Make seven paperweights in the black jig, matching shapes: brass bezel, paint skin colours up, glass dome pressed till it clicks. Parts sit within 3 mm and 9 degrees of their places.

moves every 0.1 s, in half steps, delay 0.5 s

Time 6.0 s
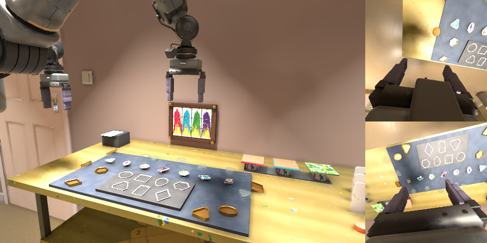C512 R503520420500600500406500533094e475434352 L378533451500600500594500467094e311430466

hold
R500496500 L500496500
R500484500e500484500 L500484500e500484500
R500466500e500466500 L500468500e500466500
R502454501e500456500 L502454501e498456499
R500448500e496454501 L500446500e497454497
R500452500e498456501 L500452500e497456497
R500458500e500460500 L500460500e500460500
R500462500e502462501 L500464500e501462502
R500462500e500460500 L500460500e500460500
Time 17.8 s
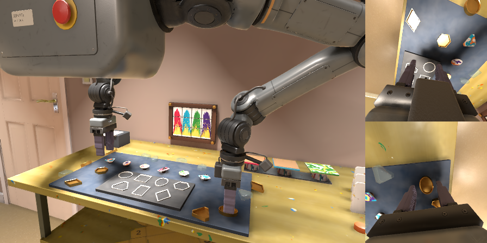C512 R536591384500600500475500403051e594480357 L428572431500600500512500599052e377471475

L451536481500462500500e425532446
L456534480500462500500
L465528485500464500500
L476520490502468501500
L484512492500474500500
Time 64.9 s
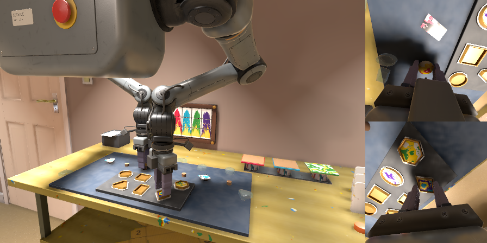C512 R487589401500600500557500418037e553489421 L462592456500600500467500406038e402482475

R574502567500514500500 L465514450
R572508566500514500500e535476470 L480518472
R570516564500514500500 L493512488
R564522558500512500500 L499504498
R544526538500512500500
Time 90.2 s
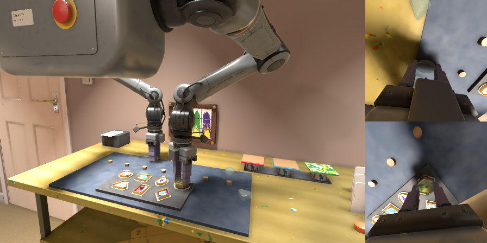C512 R502589416500600500565500424037e565482414 L469595480500600500475500403046e408485473

hold
hold
hold
hold
hold
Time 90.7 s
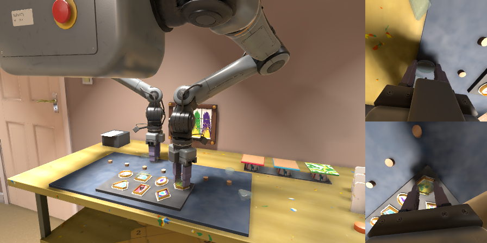C512 R502591416500600500565500424040e565483414 L470595480500600500475500403046e408485473

hold
R500488500 L500486500
R504472499500500500509 L501472498
R521458497500502500500e523464490 L504458486e490468508
R543454493500506500500e542452474 L507452465500502500500
R573460488500508500500 L516456440
R595472483500508500500 L521466419500504500500
R604486480500508500500e585482388 L525476405
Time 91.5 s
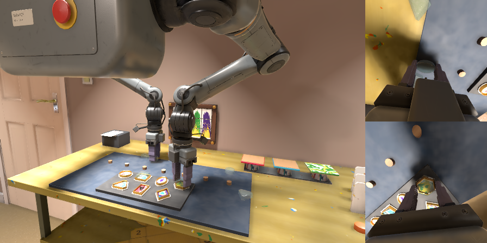C512 R502589416500600500565500424046e566481414 L470593480500600500475500403046e407483474

R606496480500510500500e574498374 L525484403498504501500
R608506481500510500500e559498375 L523492403498504501500
R606514480500510500500e544506377 L525498403500504500500
R598528482500510500500 L525504403
R585540485500508500500 L523510405500504500500
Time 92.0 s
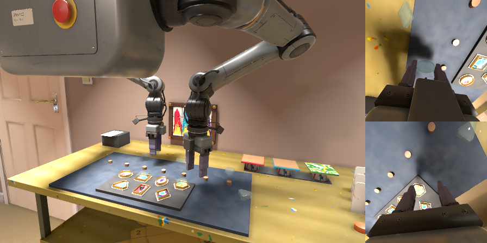C512 R520579413500600500560500420055e584471395 L473582465500600501473501404046e409479474

R556540492501508498500 L521516410e558520474
R526534496501506498500 L519522418498504499500e565502471
R506520500500504500500 L515524444e549500478
L508522471500502500500
L501514488
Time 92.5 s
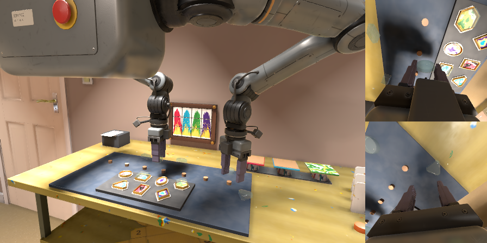C512 R548583408499600500552500415055e595472366 L480581438500600500470500405046e422484470

hold
R500500500
hold
R500504500 L502502501
R500516500 L502508501
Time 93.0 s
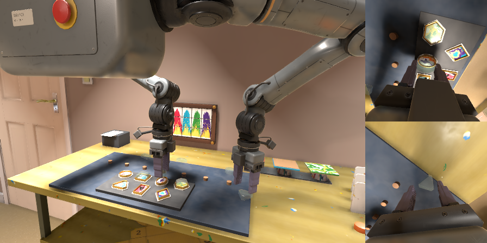C512 R554589407500600500549500413055e595474365 L484586423500600500467500406046e433486465

R499528502 L500514500
R498528501 L498514499
R500520500500500500460 L500514500
R502512501500500500460 L502514501
R500504500500500500460 L500518500
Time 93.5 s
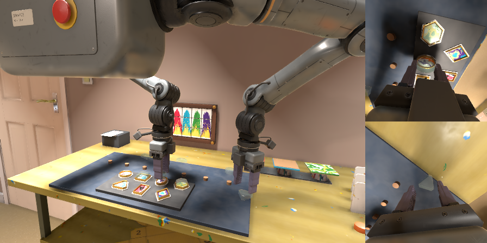C512 R554589407500600500549500413055e595474365 L484587422500600500467500406046e433486465

L500520500
R501500498500500500460 L500526500
R501500498500500500490 L500528500
R501500498500500500490 L500526500
R501500498500500500490 L500516500
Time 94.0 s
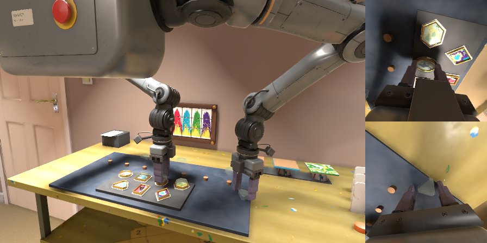C512 R553595407500600500549500413055e594477367 L484591422500600500467500406046e433488464

L500504500
L500496500
L500490500
L500488500
hold
hold
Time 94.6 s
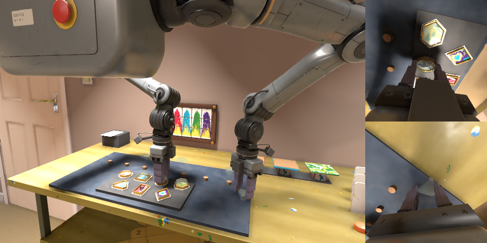C512 R553595407500600500549500413040e594477367 L484591422500600500467500406046e433489464

hold
hold
hold
L502504501
L502508501
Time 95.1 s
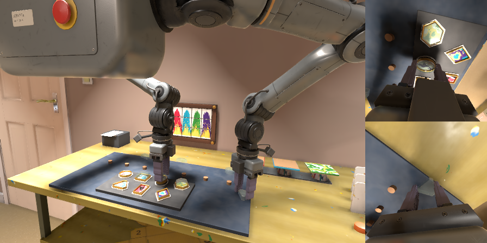C512 R553595407500600500549500413040e594477367 L484589422500600500467500406046e433488464

L500508500
L500506500500500500510
hold
L500502500
hold
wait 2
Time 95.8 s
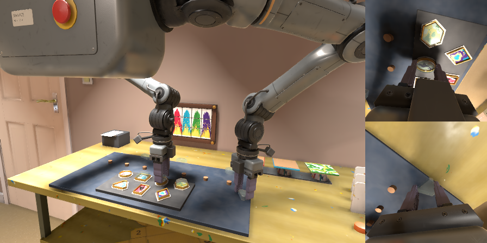C512 R553595407500600500549500413040e594477367 L484591422500600500467500406046e433489464

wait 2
R500486500 L500486500
R498470501500502500500 L501472504
R481460503500508500500 L508464525496492499500e488470515
R456456503500514500500 L513464547492482498490
R424460507500518500500 L518470573490476497500
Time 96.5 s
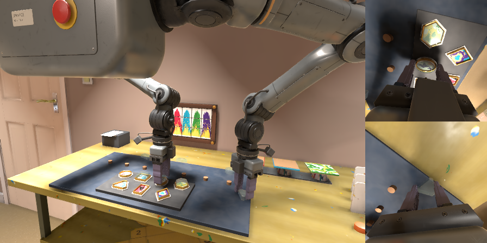C512 R553595407500600500549500413040e594477367 L484591422500600500467500406056e433489464

R403468508498522499500e479506579 L522478590490472497500
R392478509498524499500e468514599 L526486600490470497500
R392484509500524500500e455522604 L527492602488472497500
R391490507500524500500e444528605 L526500600488472497500
R391492507499524502500e432528602 L526504600488472497500
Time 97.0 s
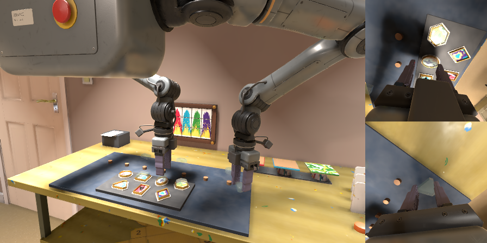C512 R547586408500600501542501409040e594475370 L486583429501600496475497403056e427483468

R391494507499524502500e418528601 L526508600488472499500
R392496509500524500500 L527514596487472501500
R393498507500524500500e400520592 L524524589487472501500
R393500507500522500500e390502589 L521534580489472501500
R395502508500522500500e381488583 L515534555491474502500
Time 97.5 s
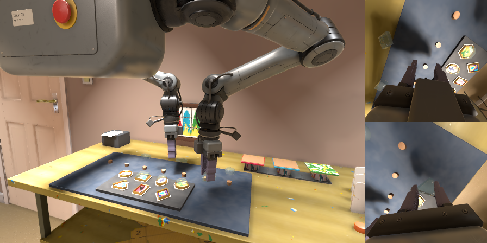C512 R517581410500600500521500402040e580481398 L493580457506599486503486401046e423481471

R393504507499524502500e383498563 L509530527492480500500
R391508507499524502500e385506547 L501520511496488501500
R391510507500524500500e380500539
R397514508500522500500e388510525
R405520506500522500500e407524509
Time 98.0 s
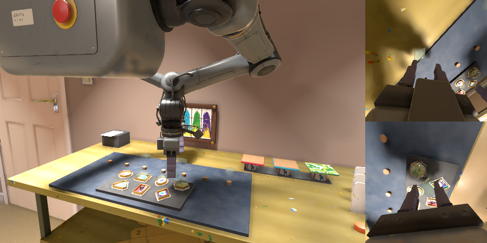C512 R487580412500600500500500400040e551484424 L500586481510597476528474408046e437487462

R431522503499520502500 Le497494503
R460520504499518502500
R485514502 L502502501
hold
R500500500502500501500
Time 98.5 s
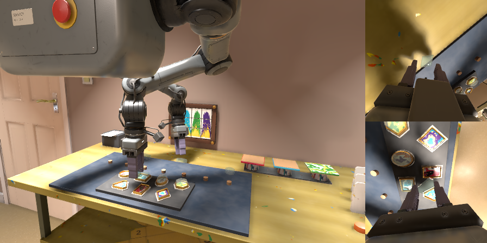C512 R460583414500600500480500402040e525485432 L500590483511596474535472411046e440489460

hold
hold
R502506501 L503514495498498499500
R502514501 L507528489
R501516498 L507528487
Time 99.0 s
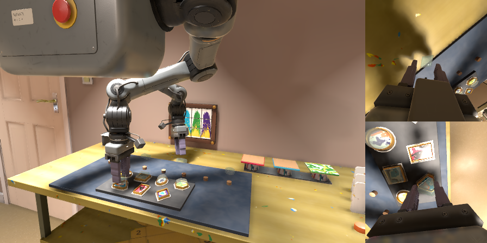C512 R450587415500600500467499405040e515490432 L500590483511596474535472411046e440488460

R500514500 L505520495500500500460
R499514502 L502510499500500500460
R500516500 L500502500502500501460
R500520500
R500526500
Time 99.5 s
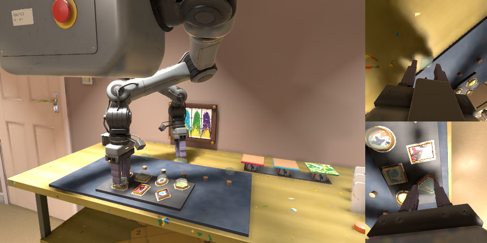C512 R450589415500600500467500405040e515492431 L501594481512596473536471411046e443492457

L500500500498500499461
hold
R500516500500502500500
R500504500
R500496500
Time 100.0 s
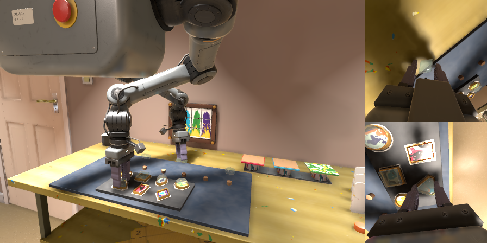C512 R450591415500600500467500405040e515492431 L502595481512596474536472411039e444492455

R500488500500500500500
R500488500
hold
hold
hold
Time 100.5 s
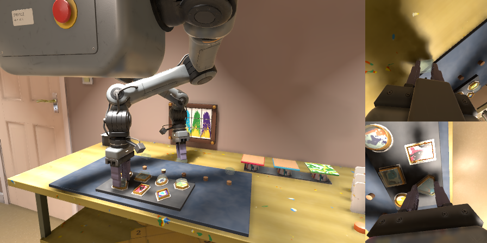C512 R450591415500600500467500406040e515493431 L502595481512596473536471411030e444493455

hold
L498502499
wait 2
R500504500
R500508500
R500508500
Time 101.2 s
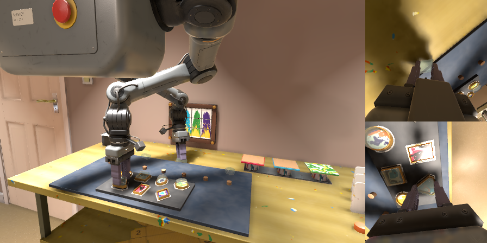C512 R450589415500600500467500406040e515492431 L502595481512596473536471411030e444493455

R498506499500500500510
R498502499500500500509
hold
hold
hold
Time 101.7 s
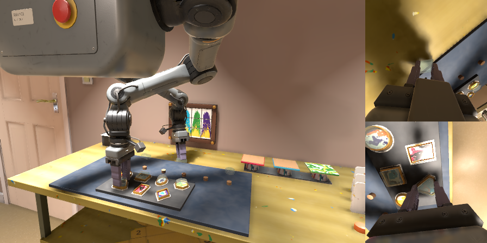C512 R450591415500600500467500406040e515493431 L502595481512596473536471411030e444493455

hold
hold
hold
R500480500
R506460502500500500506e508472510
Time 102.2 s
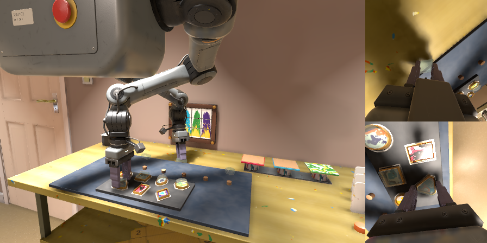C512 R450591415500600500467500406049e515493431 L502595481512596473536471411030e444493455

R530452512e530462510
R557454521e553442512
R577462528e570430508 L501502498
R591474532e586444495
R595484533e593462483
R595488533e596474473
R596492535e598486463
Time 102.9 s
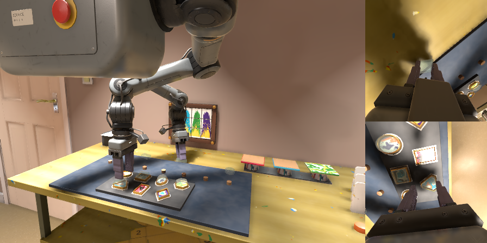C512 R456581417500600501467500406055e522484433 L501595481512596473536471411030e444493455

R596494535
R597496533
R596498535
R596502535 L498490499
R594504535e557482455 L499474498500502500500
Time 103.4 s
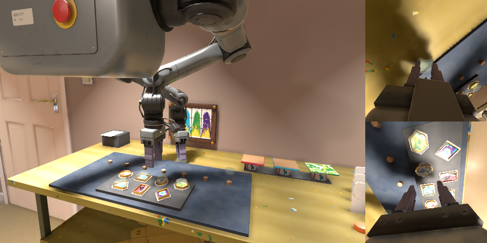C512 R482576427500600500467500406055e547474427 L502595481512596473536471411030e444493455

R594504535e550478457 L498462493503510497500
R596506537 L497458481503520495500
R596510535 L492460461504530493500
R597512533 L490464444503536490500
R594518535 L488472435503536490500
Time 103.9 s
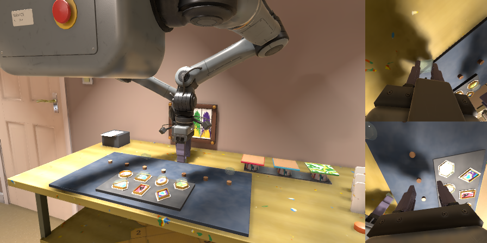C512 R508576436500600500467500406055e568468415 L501593481512596473535471411030e441491458

R590522534 L489478431504536493500e466476518
R585530530 L487484429504536493500
R575538528 L487488431504536491500
R549540519 L487490429503538490500
R523532508e499528498 L487492429502538492500
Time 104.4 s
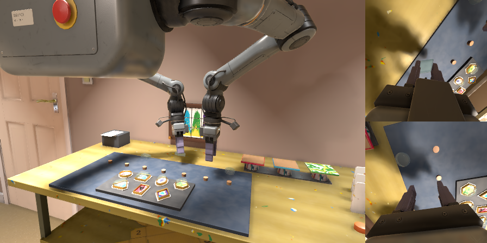C512 R535579446500600500467500406055e578467404 L499583469512596474508473404030e427484468

R508518502e502520494 L487494429504536493500
L487496429504536491500
L486498428503536490500
L487500429502536492500
L487502429504536493500e516494496
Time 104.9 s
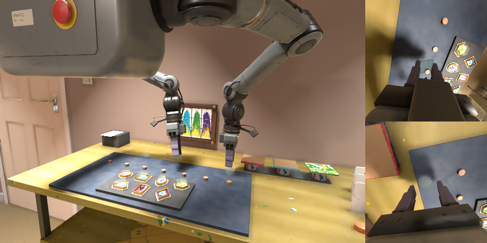C512 R552588452500600500467500405055e579472402 L496579450510596474471478407030e422481471

L487502429504536491500
L487504431504536493500
L487506429502536492500
L489508429503536490500
L487512431504536491500
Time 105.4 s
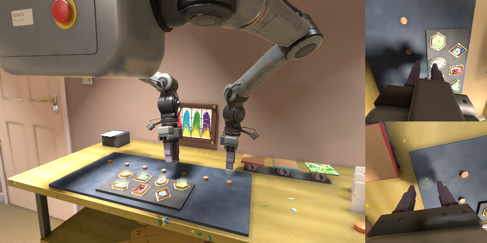C512 R552589452500600500467500406055e579473401 L492579430509596475439485422030e423480471

L488516435504536493500
L489520439502536492500e534508482
L494520459502532492500
L495518480502526494500
L498510493501514496500
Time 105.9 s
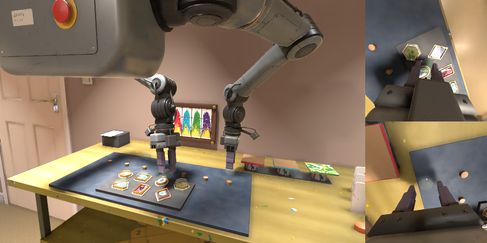C512 R552589452500600500467500406055e579473401 L489581412509596475417493444030e428481469

hold
hold
L500500500500500500500
R500502500 L500502500
R500516500 L500508500504500501500
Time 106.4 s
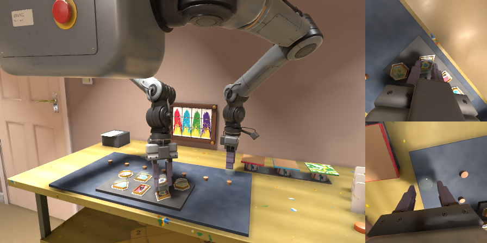C512 R552589452500600500467500406055e579473401 L487586401508596475404500471030e435484464

R500528500 L501514498506500502500
R499528498 L501516498
R498520499500500500460 L500514500502500501500
R499510502500502500460 L499514502
R502504501500502500460 L500516500
R501502498500500500460 L500522500
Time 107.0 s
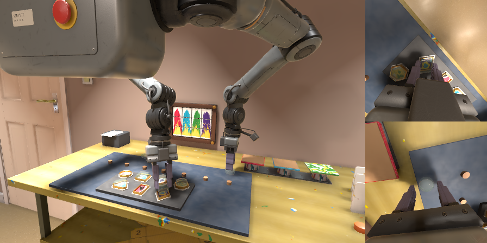C512 R552591452500600500467500406055e579474402 L487587400507597477404500471030e436484464

R501500498500500500460 L500528500
hold
hold
L500518500
L500506500
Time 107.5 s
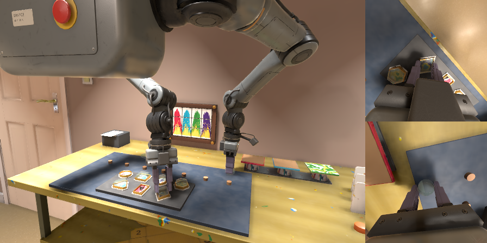C512 R552595452500600500466500406039e578477402 L487590400507597477404500471030e437486463

L500496500
L500490500
L500490500
hold
hold
hold
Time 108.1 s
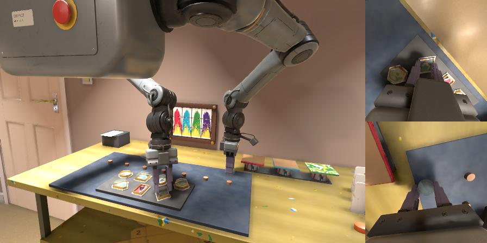C512 R552595452500600500466500406038e578477402 L487589400507597478404500471030e437486463

hold
L500504500
L500508500
L500508500
L500506500500500500510
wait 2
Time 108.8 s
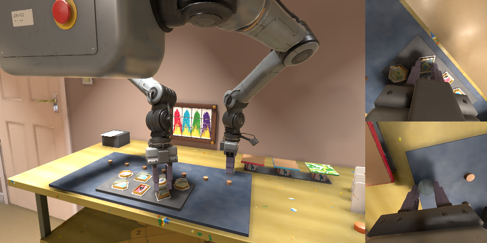C512 R552595452500600500466500406038e578477402 L487589400507597478404500471030e437486463

hold
hold
hold
hold
hold
L500486500
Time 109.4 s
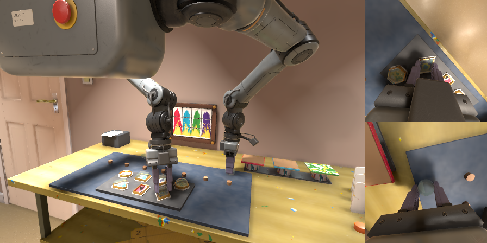C512 R552595452500600500466500406038e578477402 L487590400507597477404500471030e436487463

L499472504
L491466527501494502500
R500498500 L483468551503488505500e473462524
R499486502 L474474578505484505500
R496472501 L469482597507482506500
R478460498 L465488604507482506500
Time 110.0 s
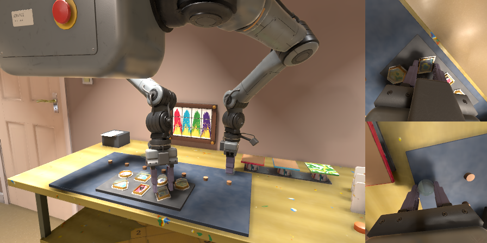C512 R552595452500600500466500406038e578477402 L487589400507597478404500471040e436486463

R454456492 L465490604505482505500
R425460487 L465494604505480505500e443474520
R403468485 L462498606507480506500e446472517
R393478483 L462502606507482506500e449476514
R391484482e459502545 L465502604505482503500e452484510
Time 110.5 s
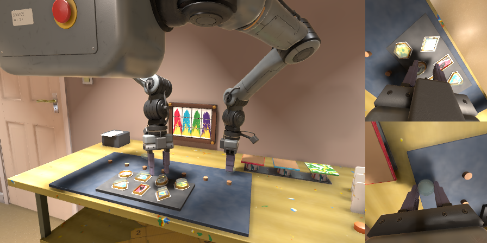C512 R551591452500600500466500406038e579474402 L481581420506598483409498459040e423475471

R391488482e452504550 L465504604507480504500e455488507
R391492484e446510550 L465508604507480504500e468492504
R389496482 L465512603507480504500
R391496482 L465514603507480504500
R391498482 L466522599508482502500
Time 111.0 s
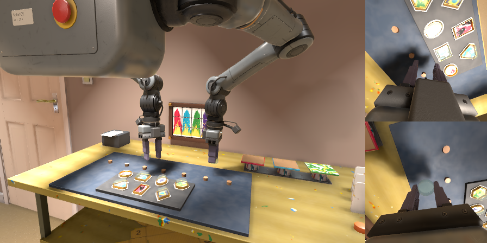C512 R527582448500600500466500406038e573472409 L471580449503599489418496443040e408469476

R389500482 L471528588508482502500
R389504482e410518543 L481530559506482502500
R393506481 L490528530506486502500
R393508481 L495518513504492501500
R391510482
